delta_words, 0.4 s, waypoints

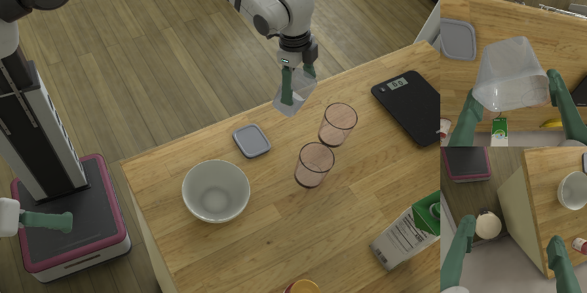R -263 622 243, 22 93 30, 98 -22 -2, 100. L 218 738 640, 23 96 -16, 60 -1 80, 88. Camera 888, 4 84 53, 100 -5 0

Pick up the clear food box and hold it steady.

R right 11 down 18 away 12 tipaway 22 cw 19 tipright 6 L left 79 up 20 near 82 tipnear 1 cw 23 tipleft 6 close 6
